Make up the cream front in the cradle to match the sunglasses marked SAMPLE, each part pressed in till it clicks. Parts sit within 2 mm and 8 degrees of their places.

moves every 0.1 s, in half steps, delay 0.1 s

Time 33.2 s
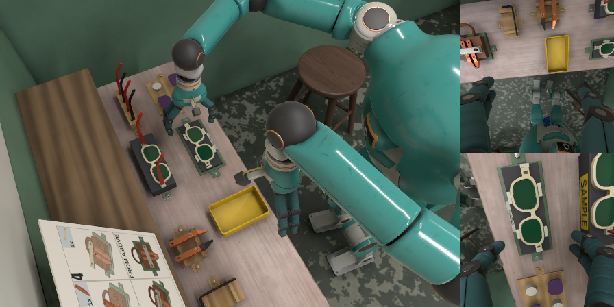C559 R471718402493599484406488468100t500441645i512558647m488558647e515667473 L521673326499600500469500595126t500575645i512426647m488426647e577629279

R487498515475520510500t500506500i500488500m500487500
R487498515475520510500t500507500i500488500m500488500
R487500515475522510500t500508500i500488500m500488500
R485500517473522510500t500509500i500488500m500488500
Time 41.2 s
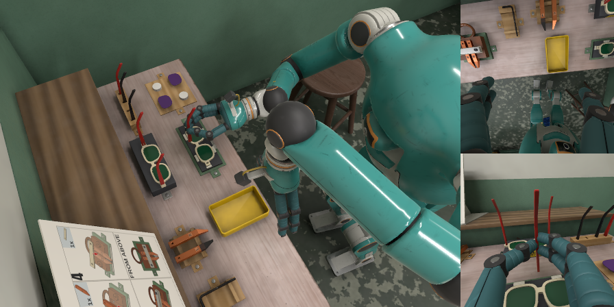C559 R475708389406509468468500595000t500492644i512506646m488506646e552739471 L521673326499600500469500595126t500575645i512426647m488426647e577629279

R549502444500502498500e505520436
R533512462
R518518479
R507516492
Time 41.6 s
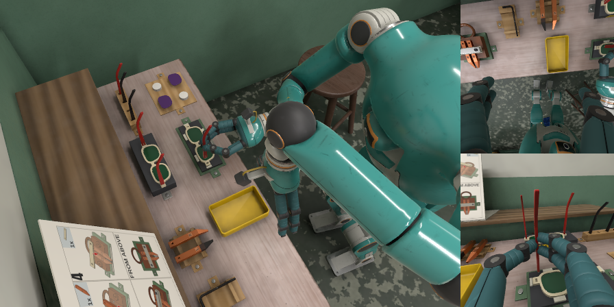C559 R484709379405510469469500595000t500492644i512506646m488506646e553743458 L521673326499600500469500595126t500575645i512426647m488426647e577629279

hold
hold
hold
R500506500
R500510500
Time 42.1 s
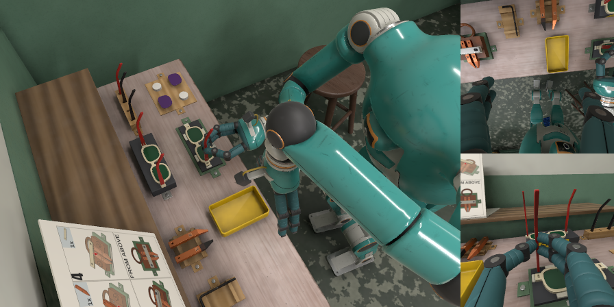C559 R484711378405510469469500595000t500492644i512506646m488506646e554744457 L521673326499600500469500595126t500575645i512426647m488426647e577629279

R502512500
R502510502
R500510502t500534475i500470481
R500508500
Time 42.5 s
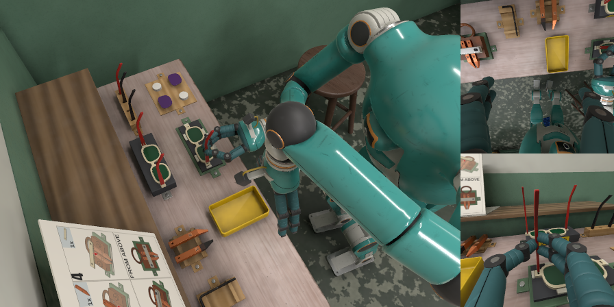C559 R485713378405510469469500595000t500492644i512506646m488506646e556745458 L521673326499600500469500595126t500575645i512426647m488426647e577629279

R500508500
R500508500
hold
hold
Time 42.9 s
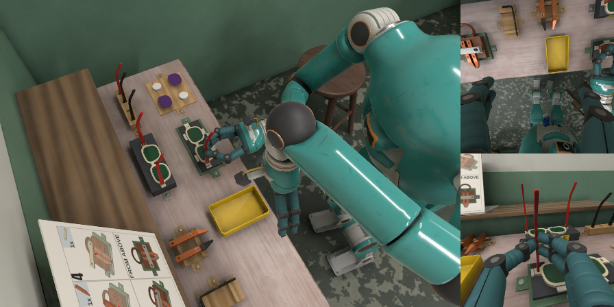C559 R485714378405510469469499595000t500492644i512506646m488506646e557745459 L521673326499600500469500595126t500575645i512426647m488426647e577629279

R500506500500500498500
R500512500502500496500
R500516500e498500504
R500520500502500496500e500500506
R498524500e504502504
R498530500502500494500e508502503
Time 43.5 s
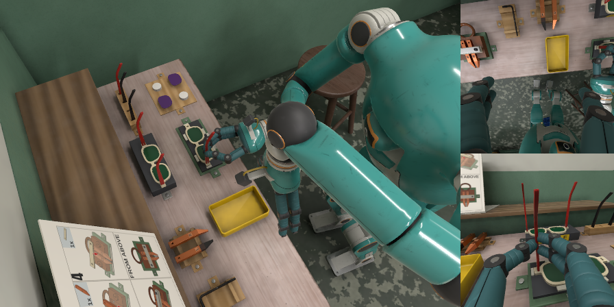C559 R485715378405510469469499595000t500492644i512506646m488506646e557745459 L521673326499600500469500595126t500575645i512426647m488426647e577629279

R498534500503500492500t500535474i500471482e508502503
R498536500e508502503
R498536500
hold
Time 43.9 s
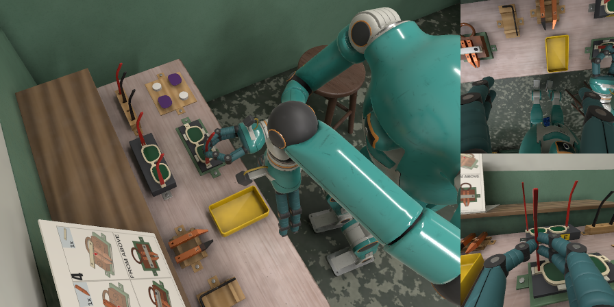C559 R485715378406510469468500595000t500492644i512506646m488507646e557745459 L521673326499600500469500595126t500575645i512426647m488426647e577629279

hold
R498528502
R498522502502502494500
R498514500
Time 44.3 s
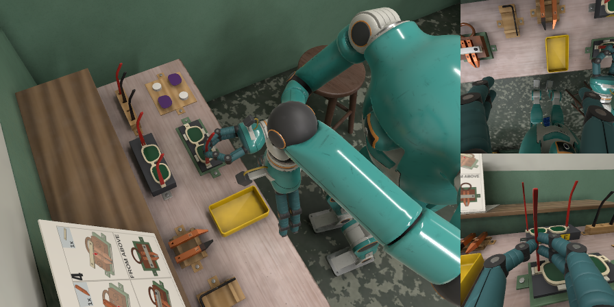C559 R485715378406511469468499595000t500492644i512506646m488507646e557745459 L521673326499600500469500595126t500575645i512426647m488426647e577629279

R498508500502500496500
R498502500500500500500
R500496500
R500496500
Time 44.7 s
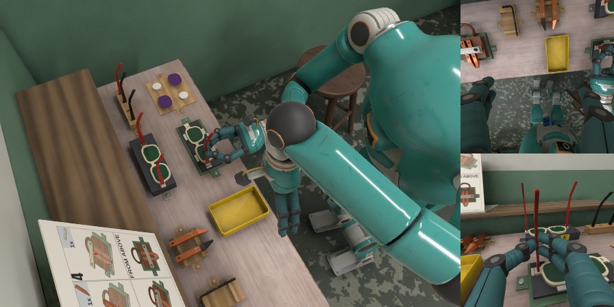C559 R485715378405511469469499595000t500492644i512506646m488507646e557746459 L521673326499600500469500595126t500575645i512426647m488426647e577629279

hold
hold
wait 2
R500502500t500528482i500477488m500476487
Rt500510495i500492496m500491496
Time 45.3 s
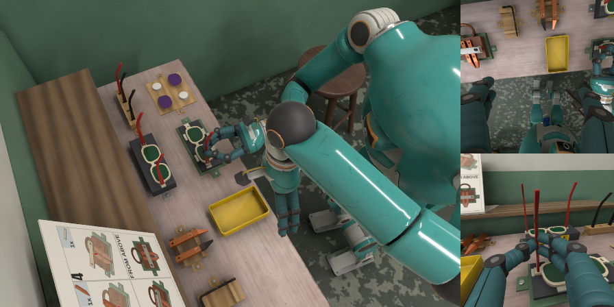C559 R485714378405511469469500595000t500492644i512506646m488506646e557745458 L521673326499600500469500595126t500575645i512426647m488426647e577629279

Rt500499500i500501500m500501500
R500502500t500498500i500502500m500502500
Rt500497500i500503500m500503500
Rt500497500i500503500m500504500
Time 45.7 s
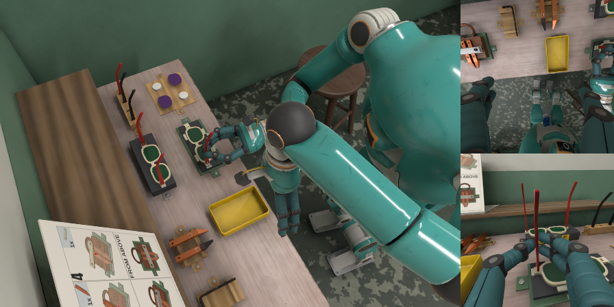C559 R485715378405511469469499595003t500489645i512509646m488509647e557746458 L521673326499600500469500595126t500575645i512426647m488426647e577629279

Rt500493500i500507500m500507500
Rt500495501i500506500
hold
hold
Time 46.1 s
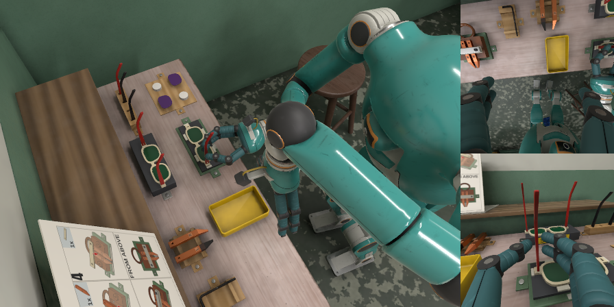C559 R485715378405511469469499595014t500483645i512515646m488515647e557746458 L521673326499600500469500595126t500575645i512426647m488426647e577629279

hold
hold
R521498508e507500511
R539496519e517504519
R521496536e515500539
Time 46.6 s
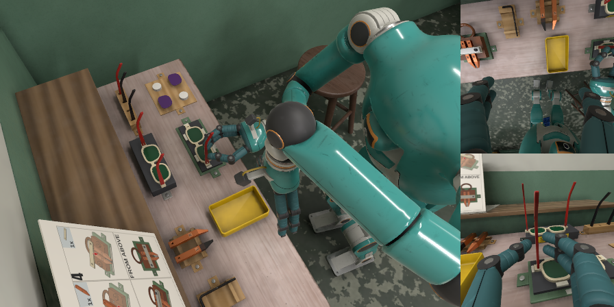C559 R488714379406511469469499595016t500483645i512516646m488516647e558746459 L521673326499600500469500595126t500575645i512426647m488426647e577629279

R488496553500498502500e507488559
R454498569e498474576
R436502577498500502500e495462586
R427502581498500504500e495456584
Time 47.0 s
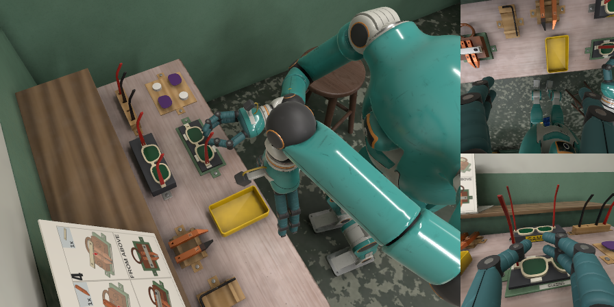C559 R483714391406510468468499595016t500483645i512516646m488516647e559743471 L521673326499600500469500595126t500575645i512426647m488426647e577629279

R425502582e498454578
R425502580498500502500e498454570
R425500580e501458558
R425502580500498502500e511474541
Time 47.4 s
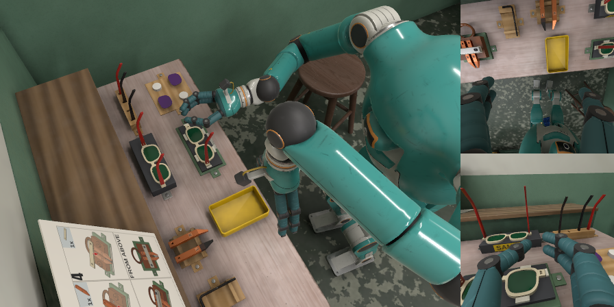C559 R470714407406507468468500595016t500483645i512516646m488516647e559733488 L521673326499600500469500595126t500575645i512426647m488426647e577629279

R427502581500498504500e509478533
R425500582e499470534
R425500580498500502500e491462531
R426502578498500502500
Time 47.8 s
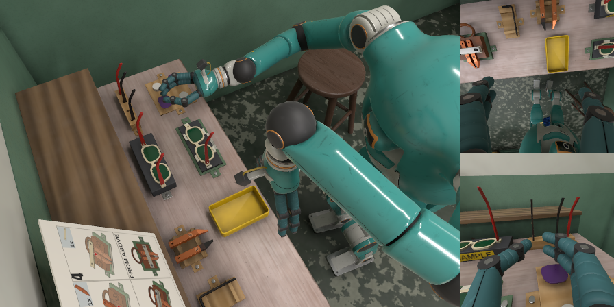C559 R452713427406505466466500594016t500483645i512516646m488516647e560727496 L521673326499600500469500595126t500575645i512426647m488426647e577629279

R424504574500500504500
R421508554
R421510532500500502500
R437512507
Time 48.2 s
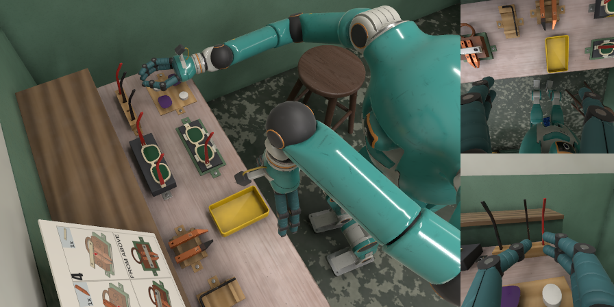C559 R435714441406503466466500594016t500483645i512516646m488516647e555720499 L521673326499600500469500595126t500575645i512426647m488426647e577629279

R456512495
R481508492
hold
R500500498
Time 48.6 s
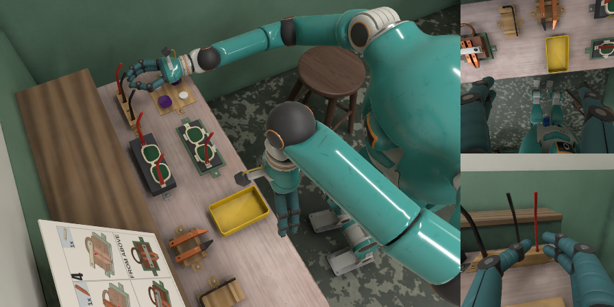C559 R427716440406503466466500594016t500483645i512516646m488516647e549719494 L521673326499600500469500595126t500575645i512426647m488426647e577629279

hold
R498500498
R486498495
R475498488
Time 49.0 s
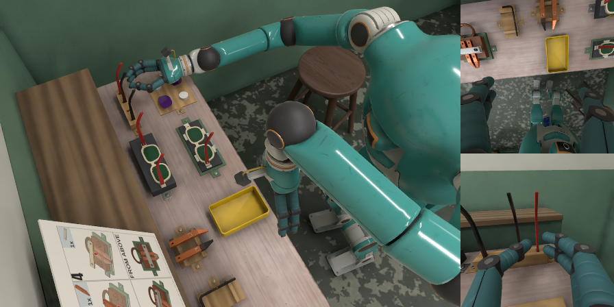C559 R427716440406503466466500594016t500483645i512516646m488516647e548720494 L521673326499600500469500595126t500575645i512426647m488426647e577629279

R471498488
R475500490
R479500492
R483502493
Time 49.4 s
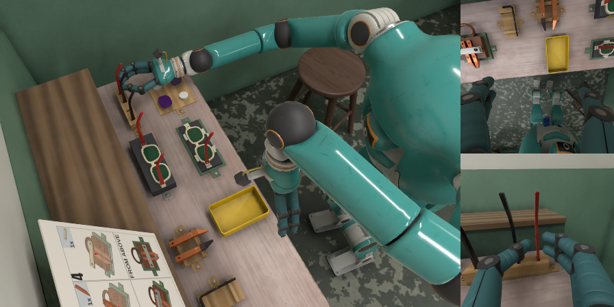C559 R421716438406503466466500594016t500483645i512516646m488516647e543719491 L521673326499600500469500595126t500575645i512426647m488426647e577629279

R488500495
R496500498
hold
hold
Rt500505500i500495500m500494500
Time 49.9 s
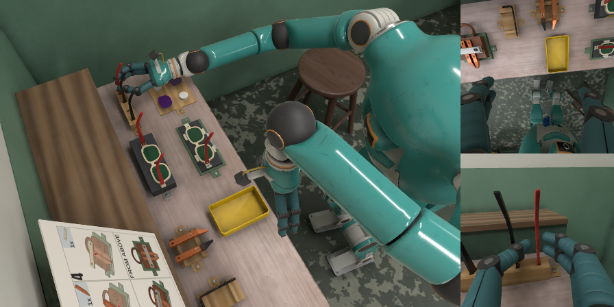C559 R419716437406503466466500594016t500483645i512516646m488516647e541718489 L521673326499600500469500595126t500575645i512426647m488426647e577629279

hold
Rt500505500m500494500
Rt500505500i500495500m500494500
Rt500505500i500495500m500494500
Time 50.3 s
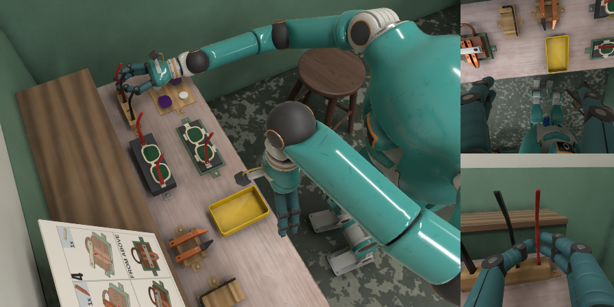C559 R419716437406503466466500594007t500487646i512512646m488511647e541718489 L521673326499600500469500595126t500575645i512426647m488426647e577629279

Rt500505500i500495500m500494500
Rt500500499i500495500m500499499
Rt500515492i500489495m500487493
Rt500530481i500478488m500476486
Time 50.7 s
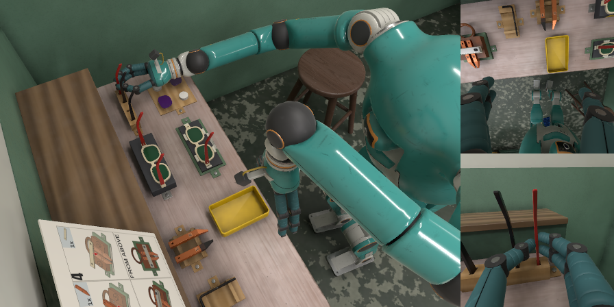C559 R419716437406503466466500594001t500489646i512508647m488508648e541718489 L521673326499600500469500595126t500575645i512426647m488426647e577629279

Rt500539471i500471481m500468480
hold
R502492500t500536472
R502478502t500536473
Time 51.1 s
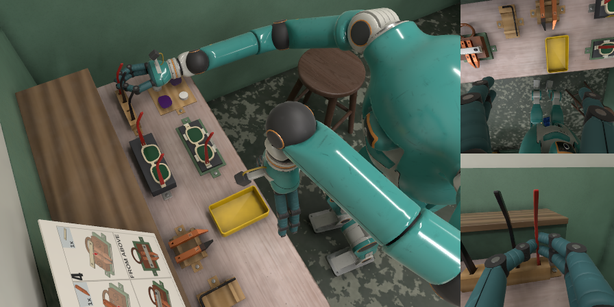C559 R419716437406503466466500594000t500492644i512507646m488507647e541718489 L521673326499600500469500595126t500575645i512426647m488426647e577629279

R506466504m500468480
R512460505
R531468511
R560482523
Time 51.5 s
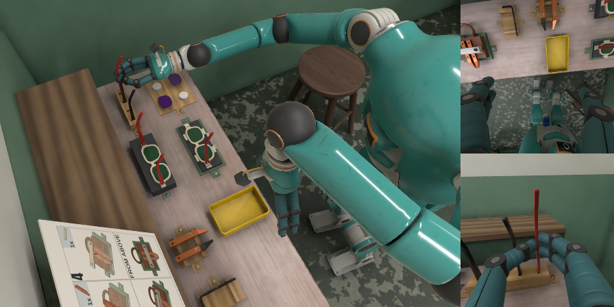C559 R421709438406502466466500594000t500493644i512507646m488507647e541715492 L521673326499600500469500595126t500575645i512426647m488426647e577629279

R583496517500500498500
R589498493e557516535
R585500465500500498500
R577502444500500496500
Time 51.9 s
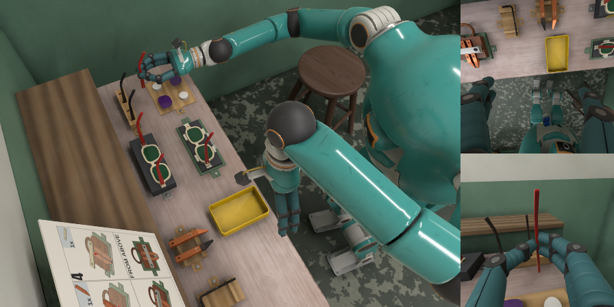C559 R436707439406504466466500594000t500493644i512507646m488507647e552716500 L521673327499600500469500595126t500575645i512426647m488426647e577629279

R574502432500500494500
R572502427e508530481
R570502429502500496500e504530476
R570502431502500496500t500535474i500470481e502532470
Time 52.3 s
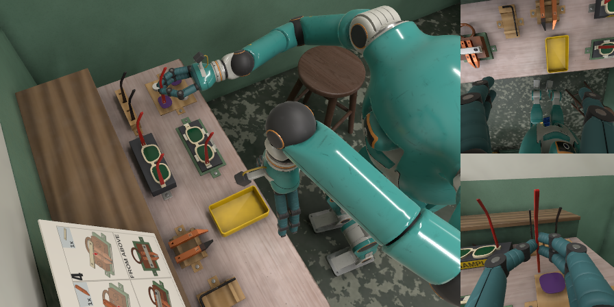C559 R454708423406507467466501594000t500493644i512507646m488507647e557722498 L521673326499600500469500595126t500575645i512426647m488426647e577629279

R565502435500498496500
R557502442500498496500
R541508459
R524518476500500498500
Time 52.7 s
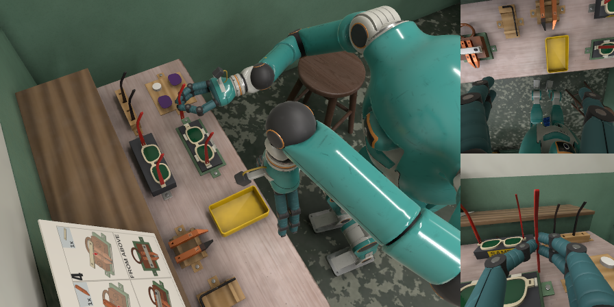C559 R467709410406510466466501594000t500493644i512507646m488507647e557730491 L521673326499600500469500595126t500575645i512426647m488426647e577629279

R511518489
hold
R500502500
hold
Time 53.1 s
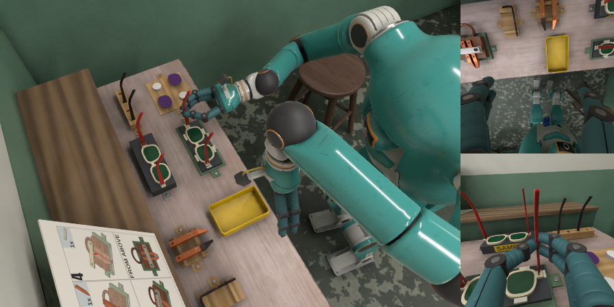C559 R469712408406511466466501594000t500493644i512507646m488507647e559733488 L521673326499600500469500595126t500575645i512426647m488426647e577629279

hold
R498506500
R498510498e500500502
R498510498
R500508500
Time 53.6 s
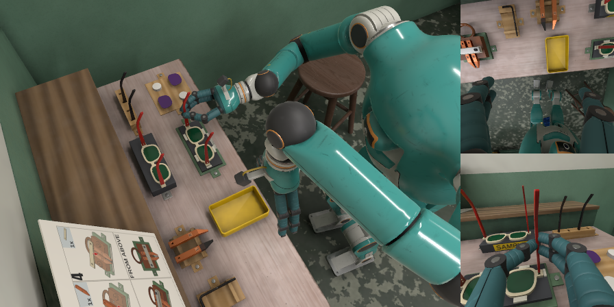C559 R469713408407511466466501594000t500493644i512507646m488507647e559733488 L521673326499600500469500595126t500575645i512426647m488426647e577629279

R500510500
R500510500
hold
hold
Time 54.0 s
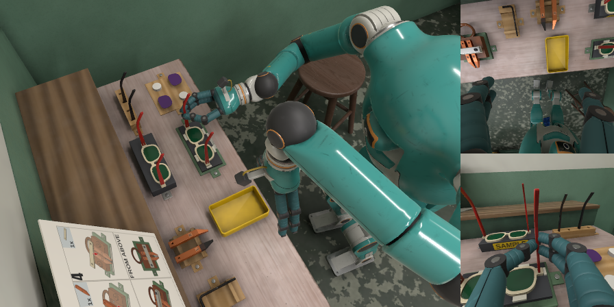C559 R469714408406510466466501594000t500493644i512507646m488507647e560734488 L521673326499600500469500595126t500575645i512426647m488426647e577629279

R500512500
R500516500500500496500i500470480
R500520502
R498524502500502494500
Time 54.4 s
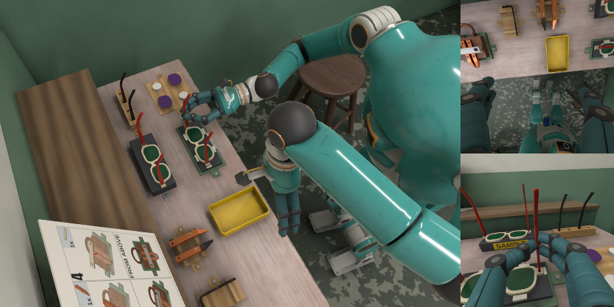C559 R469714408406510466466501594000t500493644i512507646m488507647e560734488 L521673326499600500469500595126t500575645i512426647m488426647e577629279

R498530502
R498534500503500492500t500536473i500471482
R498538502503500490500
R498542502
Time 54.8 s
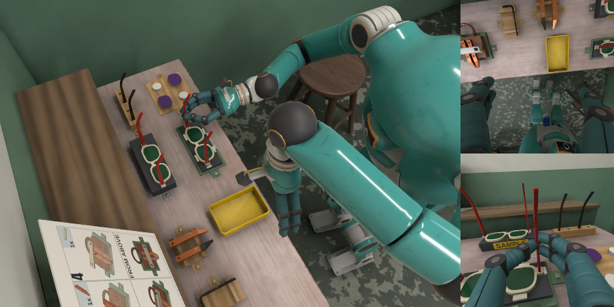C559 R469715408406510466466501594000t500493644i512507646m488507647e560734487 L521673326499600500469500595126t500575645i512426647m488426647e577629279

hold
hold
R498534502
R498526500503502492500
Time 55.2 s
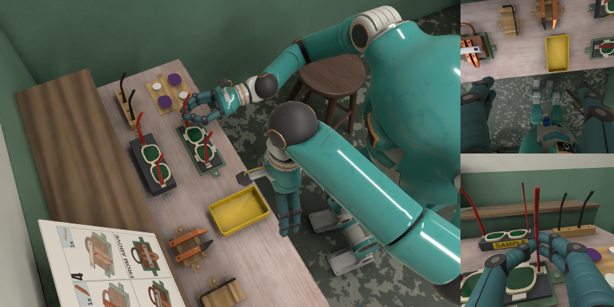C559 R469715408406510466466501594000t500493644i512507646m488507647e560734487 L521673326499600500469500595126t500575645i512426647m488426647e577629279

R498520500502500494500e500498502
R500512500500500496500e500496506
R500506500500500498500
R498500500500500500500
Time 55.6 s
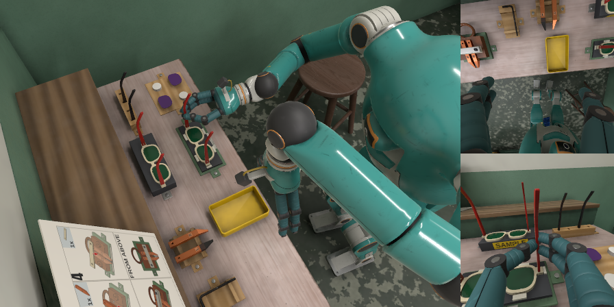C559 R469714408406511466466501594000t500493644i512507646m488507647e560734488 L521673326499600500469500595126t500575645i512426647m488426647e577629279

hold
R500500500
hold
hold
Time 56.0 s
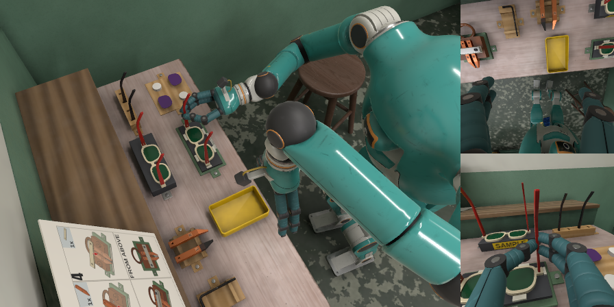C559 R469714408406511466466501594000t500493644i512507646m488507647e559734488 L521673326499600500469500595126t500575645i512426647m488426647e577629279

R500498500
R500496500
hold
hold
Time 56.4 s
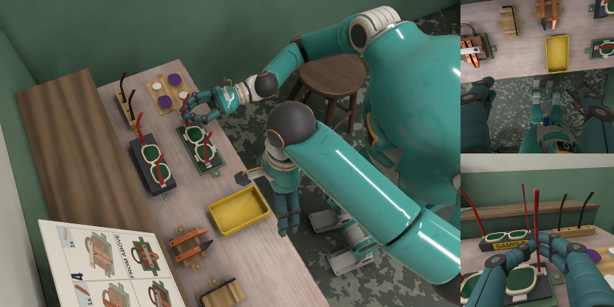C559 R469714408406511466466501594000t500493644i512507646m488507647e559734488 L521673326499600500469500595126t500575645i512426647m488426647e577629279

hold
R500502500
R500504500t500528481i500477487m500475486
R500506500t500510495i500492496m500491496
Rt500499500i500501500m500501500
Rt500498500i500502500m500502500
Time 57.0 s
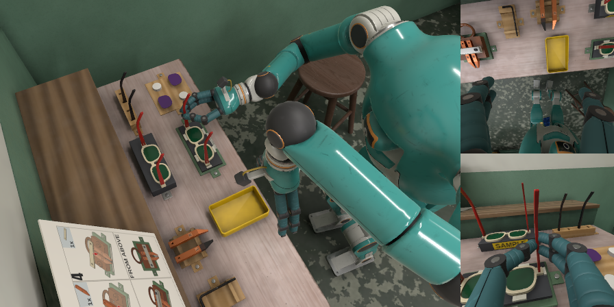C559 R469714408406511466466501594000t500492644i512507646m488507647e560734488 L521673326499600500469500595126t500575645i512426647m488426647e577629279

Rt500497500i500503500m500503500
Rt500497500i500503500m500504500
Rt500493500i500507500m500507500
Ri500506500m500505500
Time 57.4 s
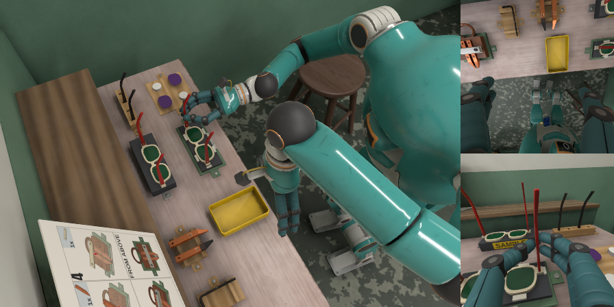C559 R469715408406511466466501594005t500489645i512510647m488511647e560734488 L521673326499600500469500595126t500575645i512426647m488426647e577629279

Rt500496501i500504500
hold
hold
hold
R521496508
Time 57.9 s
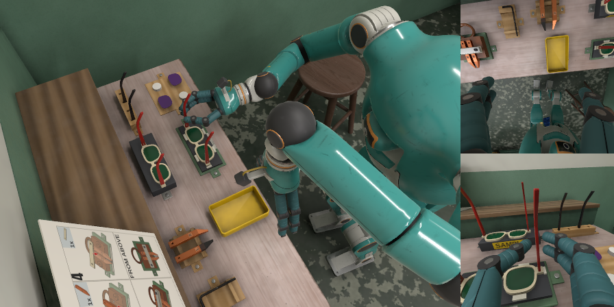C559 R469715408406511466466501594016t500483646i512516647m488516647e560734488 L521673326499600500469500595126t500575645i512426647m488426647e577629279

R541494519t500497500i500504500m500504500e528496524
R545490536t500491500i500510500m500510500e537486541
R540486551e542476553
R533482567e549462564
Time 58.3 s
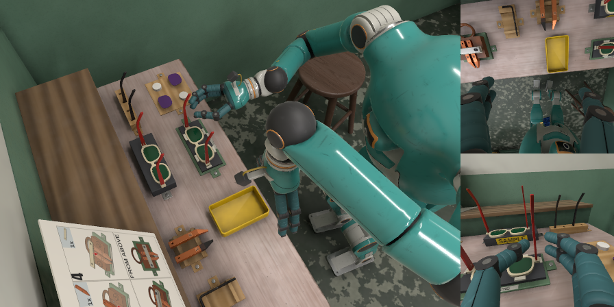C559 R477713413406511466466501594026t500478646i512521647m488521647e565733493 L521673326499600500469500595126t500575645i512426647m488426647e577629279

R524480576e555452569
R517482564e548458554
R513490541e533472535
R506496521
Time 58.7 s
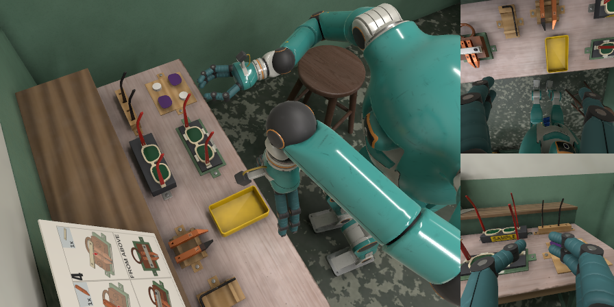C559 R482709427407511466466501594035t500474646i512526647m488526647e576724506 L521673326499600500469500595126t500575645i512426647m488426647e577629279

R501498508
hold
hold
hold
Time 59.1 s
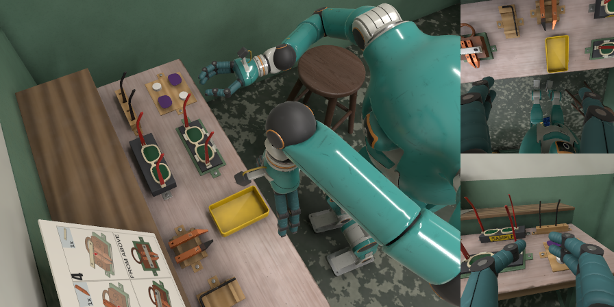C559 R483709429407511466466501594035t500474646i512526647m488526647e578722508 L521673326499600500469500595126t500575645i512426647m488426647e577629279

hold
hold
hold
hold
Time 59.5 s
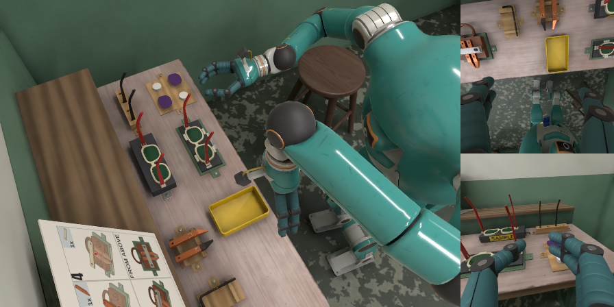C559 R483709429407511466466501594035t500474646i512526647m488526647e578722508 L521673326499600500469500595126t500575645i512426647m488426647e577629279

hold
hold
hold
hold
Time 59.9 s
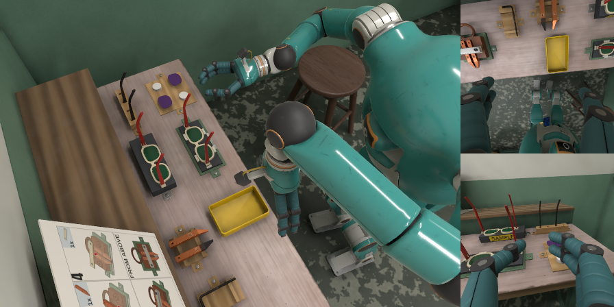C559 R483709429407511466466501594035t500474646i512526647m488526647e578722508 L521673326499600500469500595126t500575645i512426647m488426647e577629279

done
